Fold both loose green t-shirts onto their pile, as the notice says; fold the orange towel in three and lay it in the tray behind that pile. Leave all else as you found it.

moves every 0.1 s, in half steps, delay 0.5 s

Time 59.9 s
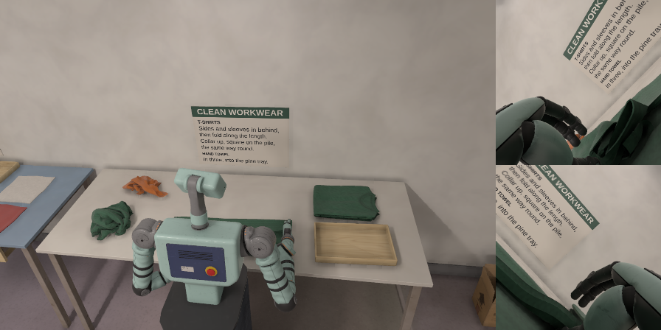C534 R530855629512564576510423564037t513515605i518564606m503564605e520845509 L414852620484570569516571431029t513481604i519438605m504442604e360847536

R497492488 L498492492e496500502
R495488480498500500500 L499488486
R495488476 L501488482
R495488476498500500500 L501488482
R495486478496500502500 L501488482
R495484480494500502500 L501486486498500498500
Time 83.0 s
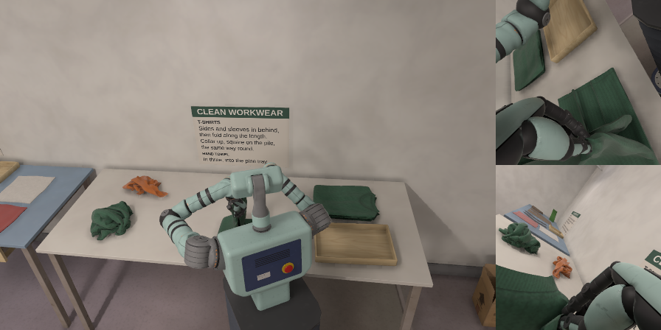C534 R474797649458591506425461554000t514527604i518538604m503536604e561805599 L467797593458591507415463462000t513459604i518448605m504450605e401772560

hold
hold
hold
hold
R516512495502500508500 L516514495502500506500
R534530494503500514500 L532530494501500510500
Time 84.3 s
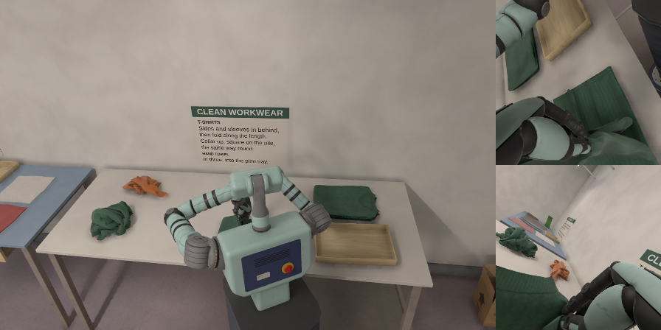C534 R479802648451587508429454553000t514527604i518538604m503537604e567812593 L473803592452588507417458462000t513459604i518448605m504450605e406772564

R538536492503500518500 L536534492503500512500i498525487e547512511
R538536494503500516500 L536536492503500512500
R536536494503502516500 L534536494503502510500
R532536494503502512500 L532536494502502508500
R528540494502500508500 L531538492502500506500
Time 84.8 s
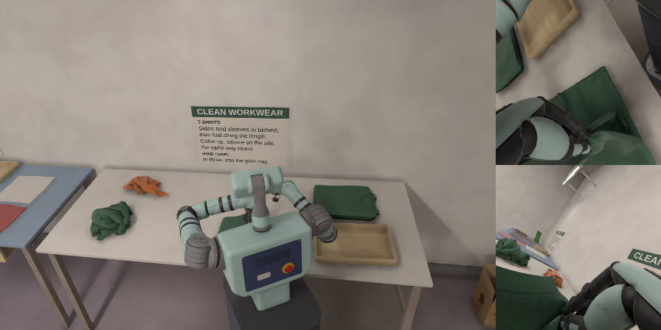C534 R491814647436576510438441552000t514527604i518538604m503537604e575822576 L484814591441580509424448461000t513459604i518448605m504451605e422775569

R528542494502500508500 L528540494502500504500
R530540494502500508500 L528540494502500504500
R530540494502500506500 L528540494502500504500
R530540496500500506500 L528540494502500504500e538504496
R528540496500500506500 L528540494502500504500e540492500
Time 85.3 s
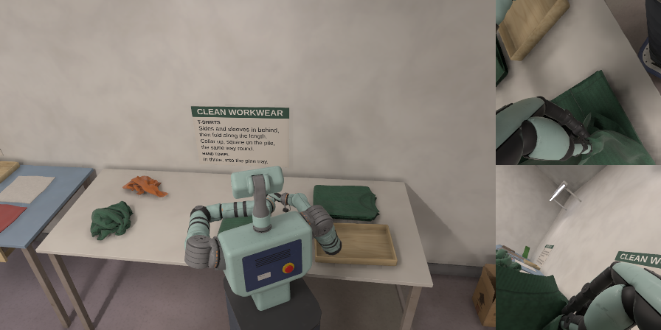C534 R501824646426566512448431551000t513528604i518538604m503537604e576827566 L494824590433573511430441461000t514459604i519448605m504451605e435779571

R530540494502500508500 L528540496502502504500e542494498
R530542494502500508500 L528540496e540508494
R528540494502500506500 L528538494502500502500e541518488
R528540496502500506500 L528538494502500504500e543528482
R528536496502500506500 L526536493502500504500e539534478
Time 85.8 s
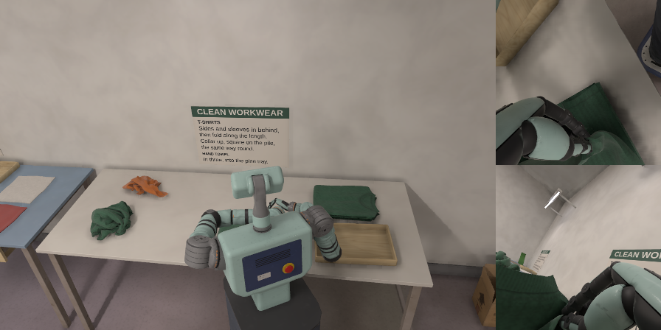C534 R508835645421561513453428550000t513528604i518538604m503537604e575830561 L501835589429570511433438460000t514459604i519448605m504451605e444782570

R500496498500500500500 L494492498500500500500e494496502
hold
hold
R498498498 L500496500
hold
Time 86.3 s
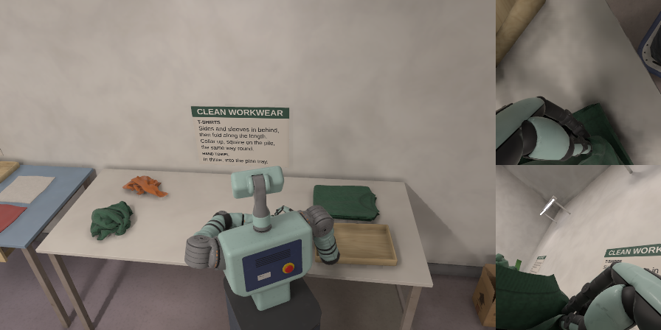C534 R516846644417555513458424549000t513528604i518538604m503537604e573831558 L510848588426566512436435460000t514459604i519448605m504451605e458787566

hold
hold
hold
hold
hold
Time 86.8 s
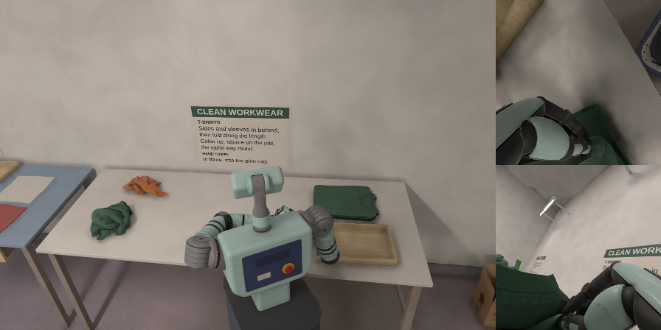C534 R516846644417555514458424549000t513528604i518538604m503537604e573831558 L509846588426566512435435460000t514459604i519448605m504451605e455784567

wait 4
Rt504533483i497482489m501493495 Lt504470481i498520491m500510494
Rt501512496i500503500m500511501 Lt501495496i499504498m500497499
Rt499489501i501525502m500525503 Lt499524501i499488501m500484500
Rt499482501i501529501m500526501 Lt500528501i500483501m500483501
Rt499477501i499527499m500520499 Lt500533500i500482501m500483501
Rt500487500i499513499m500512498 Lt500517500i500491500m500492500
Rt500495500i499504500m500506500 Lt500507499i500498499
Lt499500500i500501500
Rt500501500 Lt500499500i500501500m500501500
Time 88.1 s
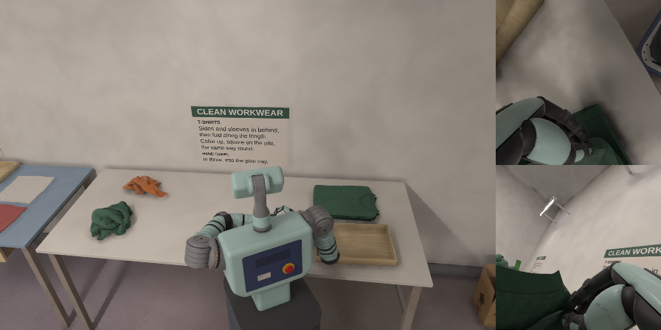C534 R516846644417555514458424549011t513527603i519550606m503552606e573831558 L509846588426566512435435460012t513468604i518444605m504443605e455784567

hold
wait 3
L498498500
hold
hold
R508490496499500490500 L510492497500500492500
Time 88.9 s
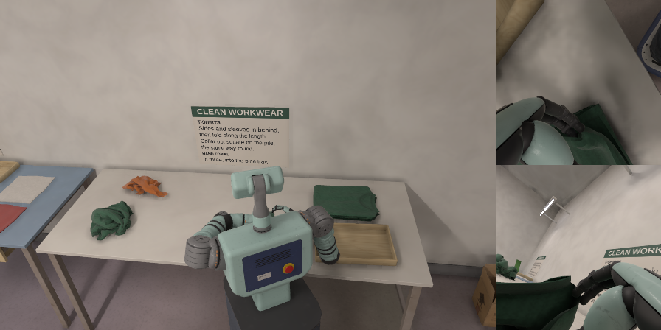C534 R516846644417555514458424549045t512511604i518568606m503569606e573831558 L509846588426566512435435460045t513490605i518432605m504432606e455784567

R518484495497500482500 L520484495499500486500
R520480495495500478500 L522482493499500486500e500486506
R520478493495500478500 L520480493499500486500e499472510
R512470495497498476500 L512474495501494480500e485464515
R504464496498496470500 L504466498503488476500e471460516
R500462498498494468500 L498464498503486474500e467460516
R500460498500494470500 L498462498503484474500e465460512
R500460498500494470500 L500464498503484474500e466474508
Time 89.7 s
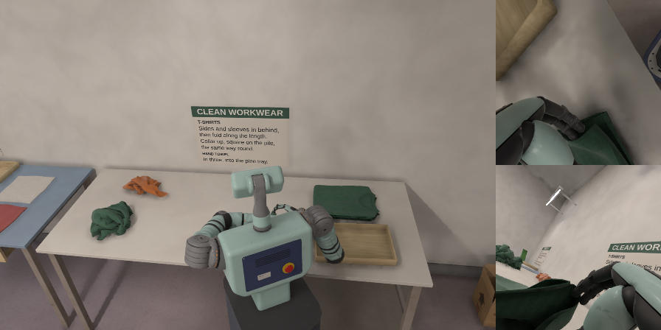C534 R520844644426566512448432551045t512511604i518568606m503569606e582828558 L513844588432573511430441460045t513490605i518432605m504432606e454781569

R500462496498494470500 L500464498505486474500
R500462496498496470500 L500464496505486474500
R498462498498496472500 L500466496503486476500
R498476498499496482500 L498478496503492484500
L498492498
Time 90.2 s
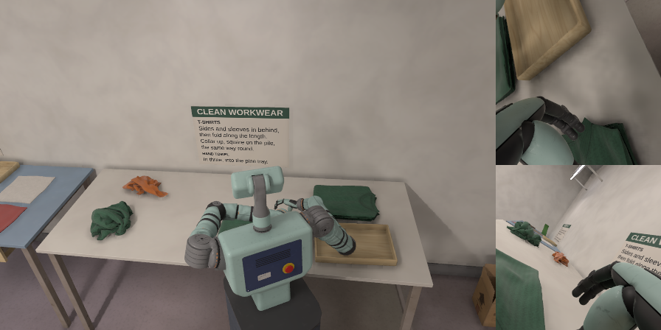C534 R522836643444583509431448550045t512511604i518568606m503569606e592820564 L515836587448585507424457451045t513490605i518432605m504432606e447772572

hold
hold
R492500504500496498500t500497501i500502500m500502500 L488500505502484498500t500503500i500497500m500497500
R482502507500490494500t500492501i500507500m500507500 L473502513504468494500t500507500i500493500m500492500
R475502509501488490500t500493500 L467502516504464492500i500493500
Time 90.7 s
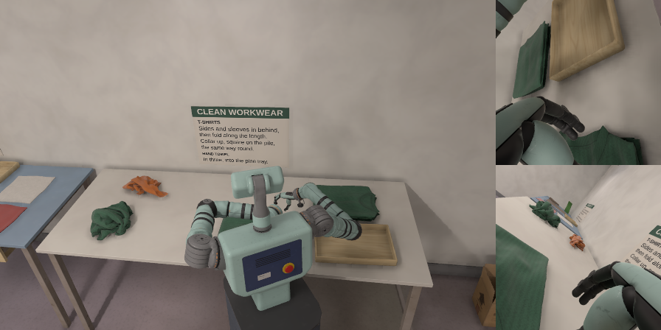C534 R523828643466594505418468548045t512511604i518568606m503569606e599809574 L516829587467594506423476441045t513490605i518432605m504432606e439770573

R475500511503488490500 L467502514504464492500t500505500
R477500509502488492500 L469502514506464492500
R479502509500488492500 L471502514506464492500
R479502509500488492500 L471502514506464492500
R478500507500488492500 L469502514506466492500
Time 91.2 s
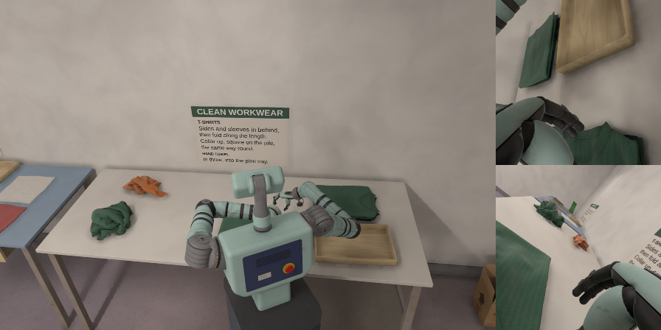C534 R521829644469595504415471543054t512506605i518572606m503572606e596808578 L512829589469595503432480429054t513493605i518427606m504428606e435771572

R477500509502488492500 L467502514504466494500
R477502509502488492500 L467502514504464494500
R477502509501488490500 L471502514506464492500
R477500509501488490500 L471502514506464492500
R477500509502488492500 L469502514504464492500
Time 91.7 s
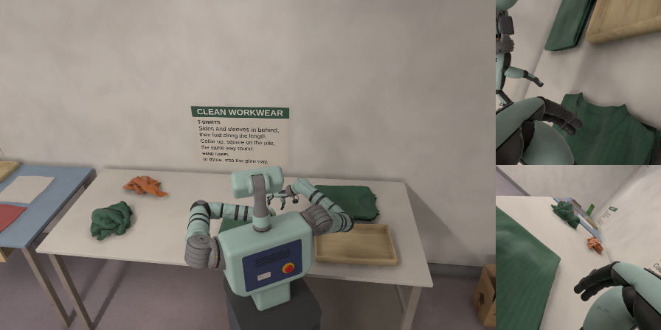C534 R516830648476597502409477534059t512503604i518575606m503575606e592806585 L505830594476597498457487411060t513497605i518425605m504424606e432771572

R477502509502488492500 L469502514506464492500
R479502509500488492500 L469502514506464494500
R479502509500488492500 L469502514504466494500
R477502509502488492500 L469502514506466492500
R477502509503488490500 L469502514506464492500
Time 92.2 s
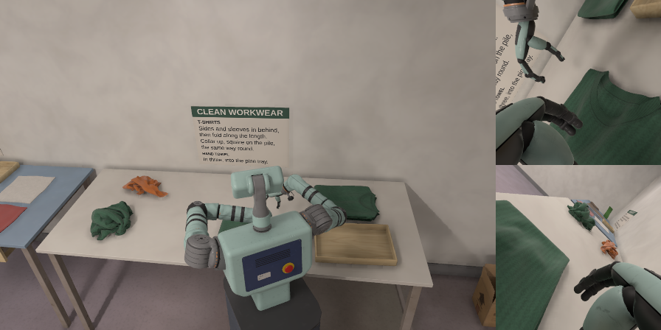C534 R509832651485599500403485522059t512503604i518575606m503575606e583803593 L496832599484599496492494400060t513497605i518425605m504424606e427772571

R477500509500488492500 L469502512504464492500
R477500509500488492500 L469502512504464492500
R478502507502488492500 L469502512506464494500
R480502507502490492500 L471502512506466494500
R488498503502494494500 L484500507504480496500
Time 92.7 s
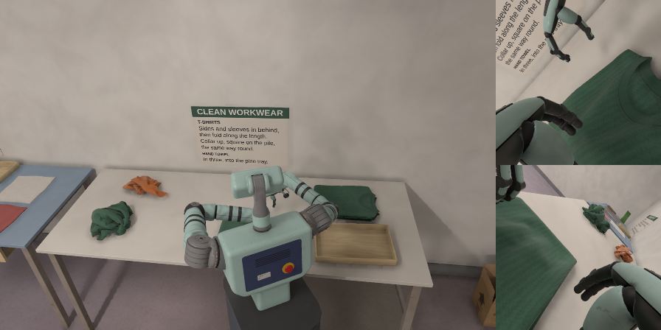C534 R504834654491600499401492511059t512503604i518575606m503575606e576801598 L489833603492600497522498402060t513497605i518425605m504424606e425772571

hold
R500496496500500500500 L500496496500500500500
L500496496
R500496498
hold
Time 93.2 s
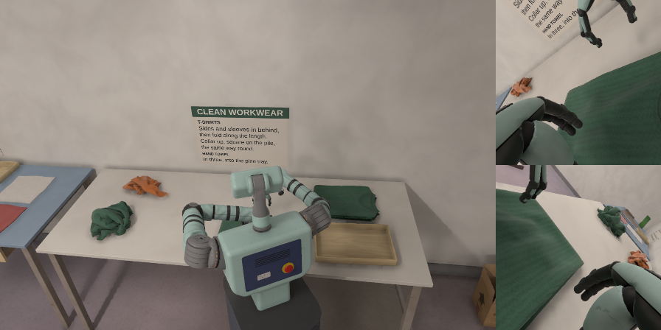C534 R499835657499600499400499500059t512503604i518575606m503575606e567798603 L481835607500600500554500416060t513497605i518425605m504424606e423773570

B498497502
B492489508
B484479515
B476468522
B470459528
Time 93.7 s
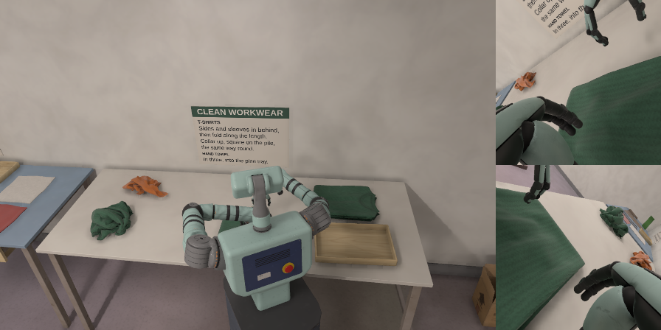C534 R499835657500600500400500499059t512503604i518575606m503575606e567798603 L481835608500600500556500417060t513497605i518425605m504424606e423773570

B467454533
B465452534
B466453533
B469457531
B473463527
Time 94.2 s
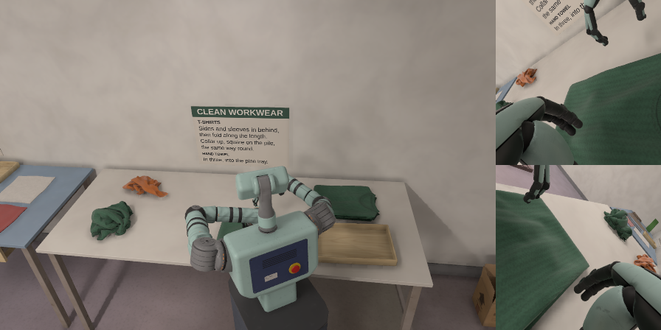C534 R501835654501600500400501494059t512503604i518575606m503575606e573798603 L485835604501600500559500419060t513497605i518425605m504424606e431772564

B479472520
B487483512
hold
hold
hold
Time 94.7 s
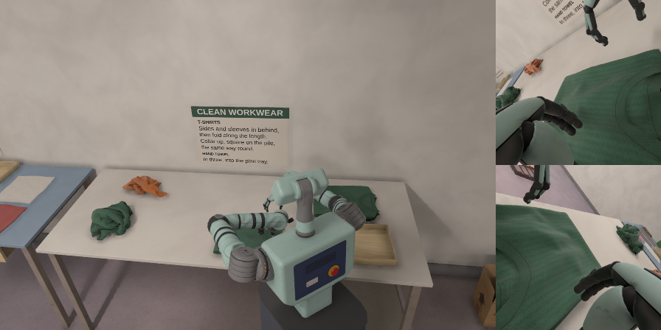C534 R516835645500600500402500481059t512503604i518575606m503575606e593798605 L507835594500600500570500428060t513497605i518425605m504424606e458773545

hold
L508494496
hold
hold
hold
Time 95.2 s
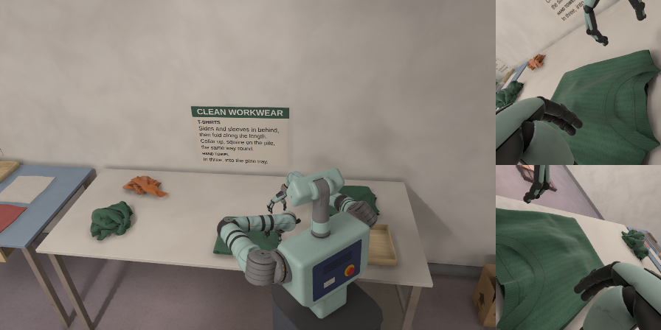C534 R518835644500600500402500478059t512503604i518575606m503575606e596798605 L510835592501600500572500430060t513497605i518425605m504424606e462773543

hold
hold
R500526496 L502528496
R502558498 L502560496
R502570498 L500570496
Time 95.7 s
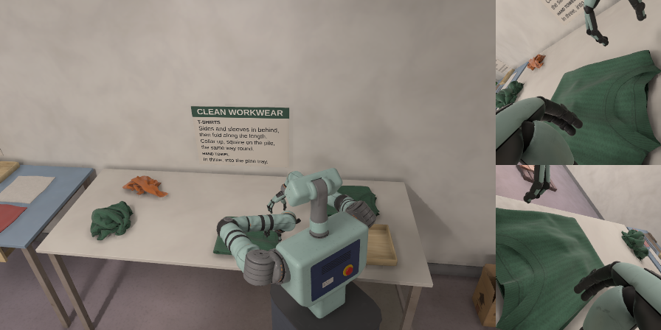C534 R519835644500600500402500478059t512503604i518575606m503575606e596798605 L512835592500600500572500430060t513497605i518425605m504424606e463772543

R500564498 L500564496500500500500
R498538496502498500500 L500538496
L500510496
hold
hold
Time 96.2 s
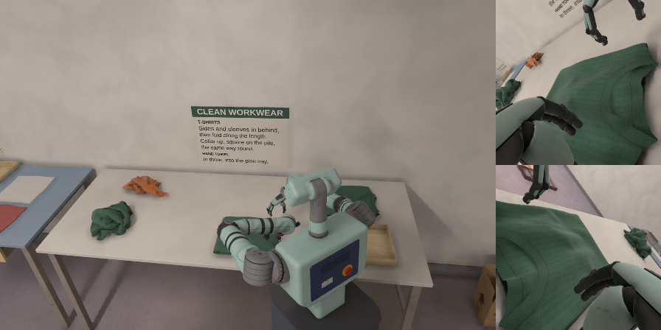C534 R519842644500600499402500478059t512503604i518575606m503575606e595800604 L511842592500600500572500430060t513497605i518425605m504424606e464777542

hold
hold
R498508498500500506500 L500508498504500504500
R498518496497502512500 L500520496508500508500
R498520496497502512500 L502522494509500511500
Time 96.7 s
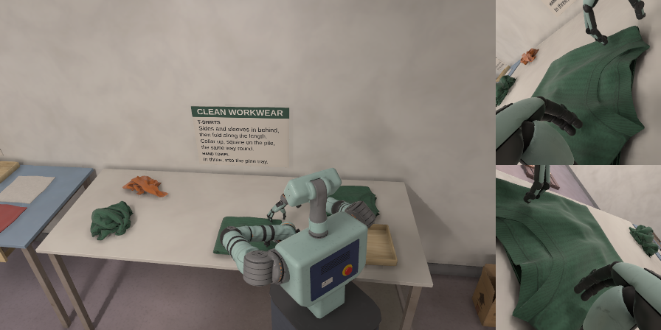C534 R519851644500600500403500477059t512503604i518575606m503575606e593803602 L511851592500600500572500430060t513497605i518425605m504424606e466783541

R496520496499500512500 L502520494510500509500e514528493
R498518496500500508500 L502516496508500504500e509532488
R498512498 L500512496504500502500e505526490
R498510498500500500500 L498512496e504516494
R500508498 L500510498
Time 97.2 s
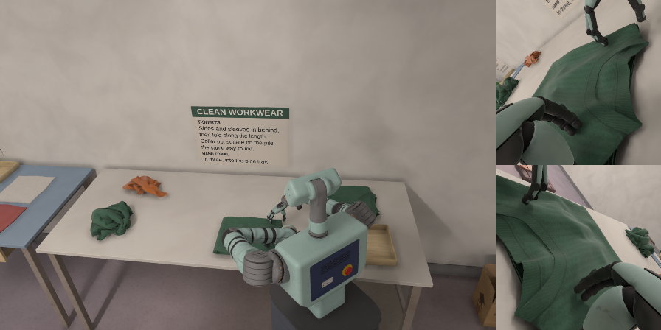C534 R518855644493600498403493478059t512503604i518575606m503575606e593806600 L511855592495600504572507430060t513497605i518425605m504424606e468786541

R500504496m500501500 L500506498
hold
hold
Rt501500500i500501500 Lm500501500
hold
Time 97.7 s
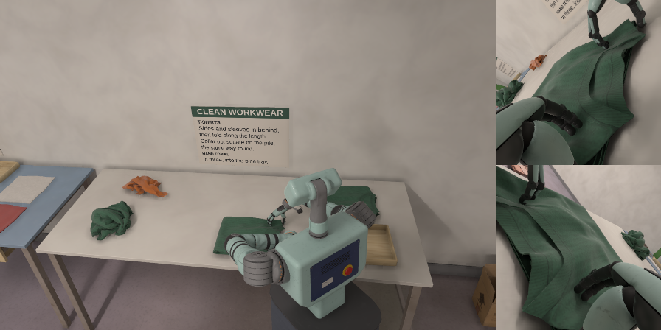C534 R517859644490599498403489478059t512503604i518575606m503575605e592807599 L512858592492599508572511431060t513497605i518424605m504424605e470791539

Rt501503500i500498500m500497500 Lt501498500i500503500m500503500
Rt501506500i500496500m500495500 Lt500495500i500505500m500505500
hold
Rt501506500i500496500m500495500 Li500505500m500505500
Rt500506500i500496500m500495500 Li500505500m500505500
Rt500505500i500495500 Lt500494500i500505500m500505500
Rt500505500m501495500 Li500505500m500505500
Rt500504500i500495500 Li500505500m500505500
Rt500504500i500495500m500495500 Lt501494500i500505500m500505500
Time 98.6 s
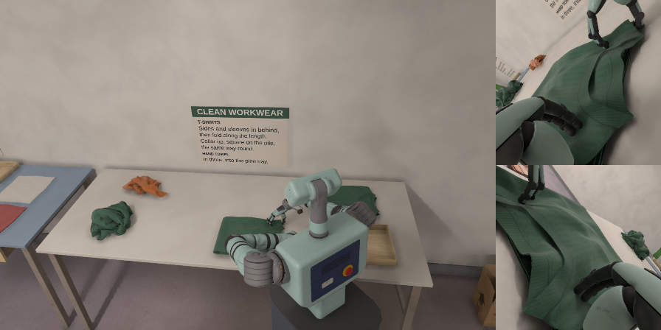C534 R517859643489599498403489478055t512506604i517574605m503573605e591807598 L512859592493599507571510431058t512496604i518426605m503426605e470791539

Rm500495500 Li500505500m500505500
Rt500503500i500495500 Lt500494500i500505500m500505500
Rt500503500i500495500m500495500 Lt500494500i500505500m500505500
Rt500503500i500495500 Lt500494500i500505500m500505500
Rt500503500i500495500m500495500 Li500505500m500505500
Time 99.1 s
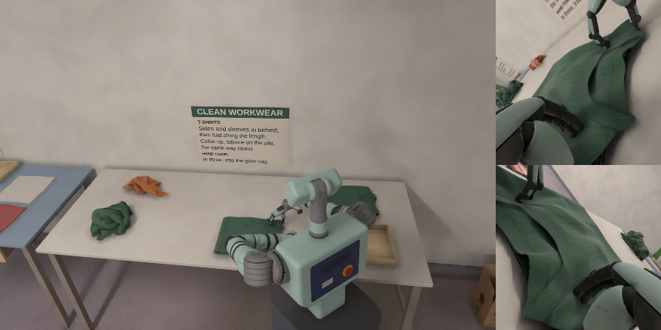C534 R517859643489599498403489478043t513514604i518569605m503570605e591808598 L512859592493599508571511431052t512494604i518431605m503430605e470791539

Rt500503500i500495500m500495500 Lt500495500i500505500m500505500
Rt500503500i500495500 Lt500495500i500505500m500505500
Rt500503500i500494500m500495500 Li500506500m500505500
Rt499504500m500495500 Lt500496500m500499500
Ri500493499m500495500 Lt500496500i500506499m500499500
Rt499504500i500493499m500495500 Lt500496500i500502499
Rt500504500i500493500m500499500 Lt500496500
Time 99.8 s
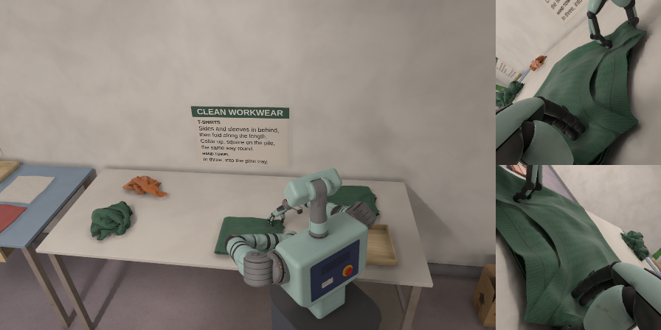C534 R517859643489599498403489478035t513518604i518566606m503566605e591808598 L511859592492599508571511431041t513487604i518434606m503433605e470791539

Rt500504500i500494500 Lt500496500i500501500
Rt500504500i500494500 Lt500496500i499500500
Rt500504500i500498499 Lt500496500
Rt500504500 Lt500496500
Rt500505500
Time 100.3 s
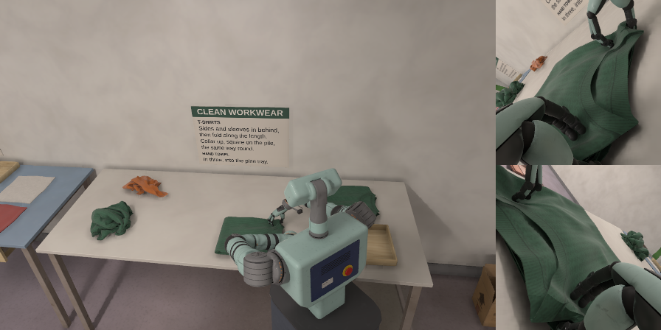C534 R517859643489599498403489478028t513522605i518562606m503563605e591808598 L511859592492599508571512431036t513483604i518435606m504433605e470791539

Rt500505500m500499500 Lt499496500
Rt499505500i499499500 Li501500500
Rt499506500m500499500 Lm500500501
Rt499506499 Lt500496500
Rt500507499m500499500
Rt500507499m500499500 Lt500496500
Rm500499500 Lt500496500
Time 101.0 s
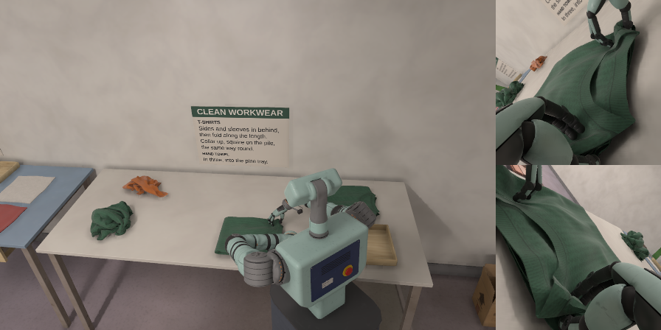C534 R517859643489599498403489478022t513528605i518562606m503565605e591808598 L512859592492599508571512431031t513476605i517433605m503432605e470791539

Rt499507499m500499500 Lt500496500
Rt500510497i500493499m500497500 Lt500496500
Rt502524488i500482495m500491498 Lt500495500
Rt504538477i499471490m501484495
Rt504537475i499470488m501483495 Lt499495499
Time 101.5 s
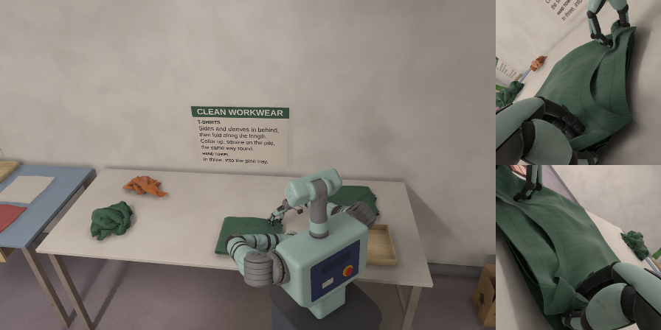C534 R517859643489599498403489478018t513534605i518563606m503566605e591808598 L512859592492599508571512431027t513471605i518433605m503432605e470791539

R502504500t504534476i499472489 Lt499494499
Rm500488496
Lt500495500
Lt500491498i499505500m500503500
Lt502478489i499515497m500508498
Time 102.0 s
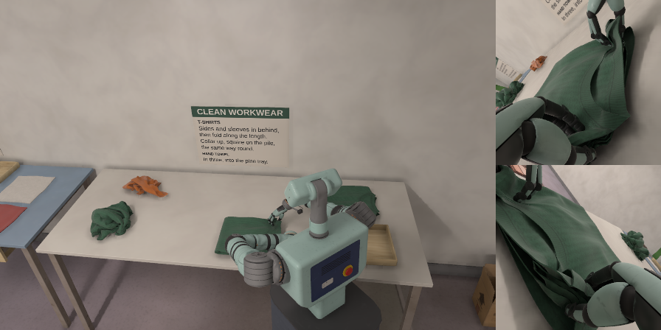C534 R517859643489599498403489478004t515544603i517560605m503561604e591808598 L512859592492599508571512431022t514467605i518433605m504432605e470791539

Lt505464478i499527493m500516496
Lt505465475i499529491m500517496
Lt505469478
hold
hold
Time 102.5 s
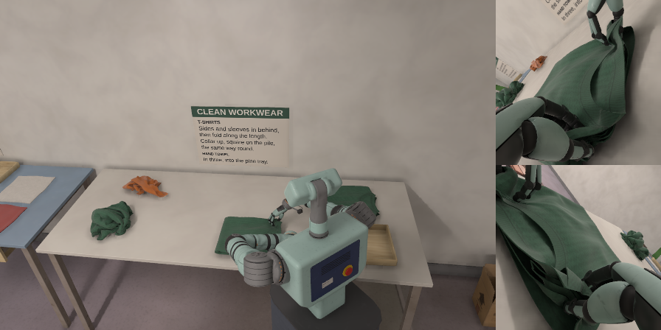C534 R517859643489599498403489478003t517544603i522559605m504560604e591807599 L512859592492599508571512431017t513462605i518433605m503432605e470791539

Lt506469477
R500500498 L498500496
R496486498500498500500 L494486496498500500500
R492474500502498502500 L488474497498500502500
R488466499502500504500 L486466499500498504500i500528491m501513496
R488462497502500504500 L488462497500498504500
R488460497500500504500 L488462497500500504500m501513496
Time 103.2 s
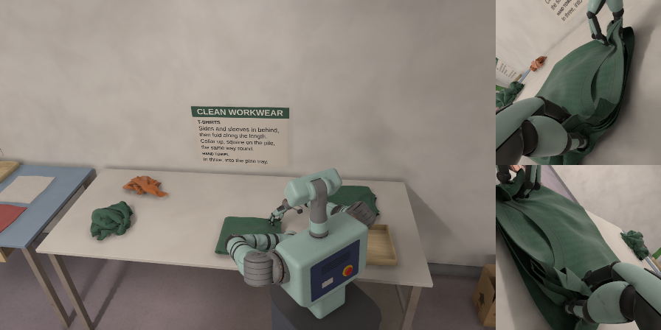C534 R517859644489599498403489478003t517544603i522559605m504560604e591807598 L512859592492599508571512431003t513452602i517437605m502436604e470791539

R488462499500500504500 L488464499502500504500
R488464499502500504500 L488464499502500506500i502528490
R490468499502500504500 L490468499
R494480498 L494482498
R498492498500500502500 Lt505468476
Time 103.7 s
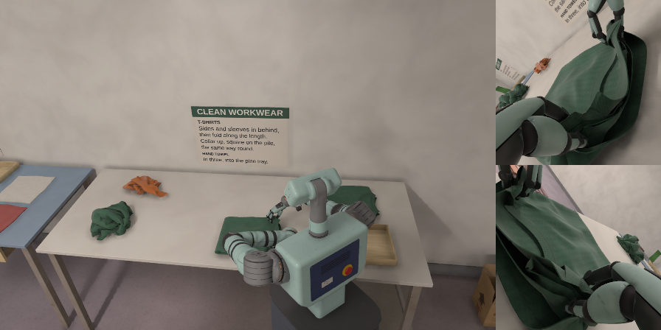C534 R515851644486599499404486477003t518544603i522559605m503560604e592806600 L509851592489599508571513431002t513452602i515437605m503439605e466787540

R500496498
hold
hold
hold
R498496496
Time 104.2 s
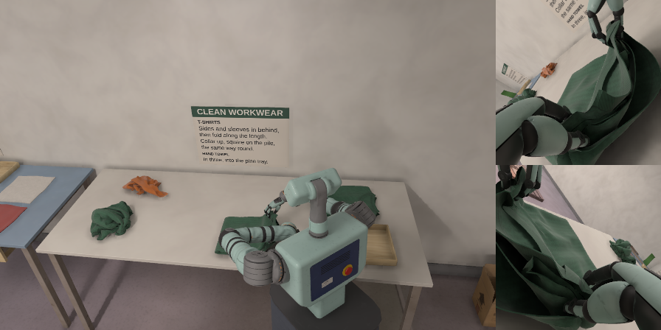C534 R512845644484599499404484477003t518544603i522559605m503560604e592804601 L506845592486599508570516431002t516452602i519437605m503439605e464784540

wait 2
R490470497500502502500 L488470497500500502500
R482444499500504502500 L476444501500502502500e474462501
R480436501502504502500 L470434502502504502500e466454498
R480436501502504502500 L470436502502506502500
R478434499500504502500 L470436502500504502500
R478434501500504502500 L470434502500504504500
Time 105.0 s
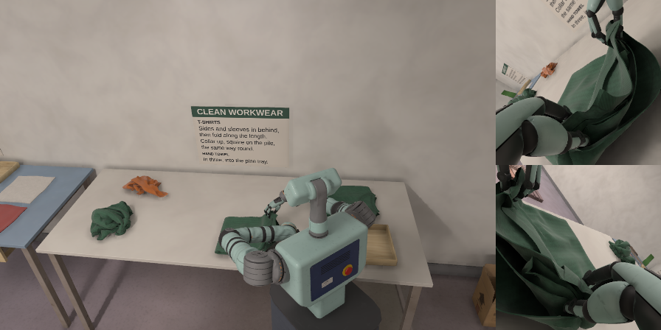C534 R512844644483599499404483478003t518544603i522559605m503560604e592804601 L506844592486599508570516431001t516452602i520437605m503439605e464784540

R480434501500504502500 L472434502500504504500
R482434499500506504500 L472436500500504502500
R488432493502510502500 L470434498500510502500
R497430488502516500500 L468430496500516500500
R501428486500518500500 L468428496500518500500
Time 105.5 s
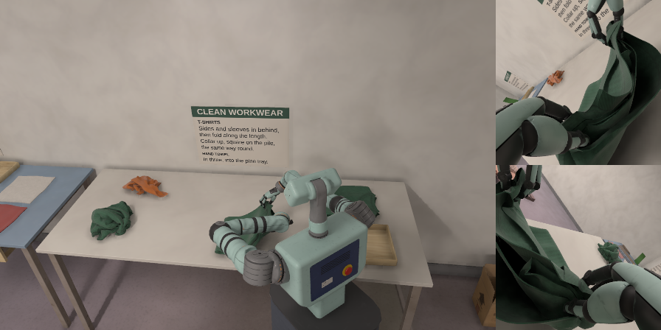C534 R506827645481598500404481482003t518544603i523559605m503560604e591799605 L498827594484598510567518428001t516452602i520437605m503439605e456773539

R499428484498518500500 L470430494500518500500
R499430484500518500500 L470430496500518500500
R501430486500518500500 L468430496500518500500
R501430486500518500500 L468430496500516498500
R501430484500518500500 L470432496500518500500
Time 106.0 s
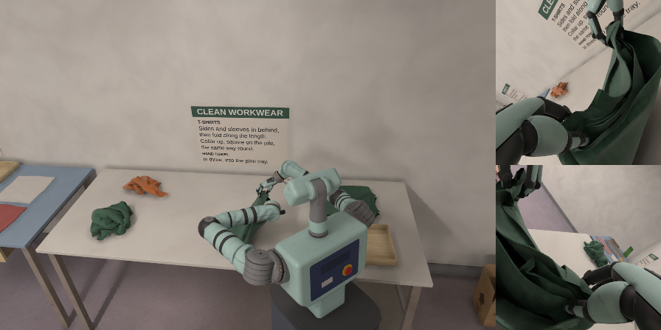C534 R503807644480598503402480493003t517544603i523558605m503560604e592790609 L488807594484598512558519420001t517452602i520437605m503440605e444761533

R511436477500520500500i494474489 L478438495500520500500
R522444467500522500500 L486444493500522500500m501512496
R526446463500524502500i496473489m501488496 L492446496500524500500
R528446463498526500500e520472505 L492446496500526500500
R526448465498526500500e516468505 L490448495500526500500
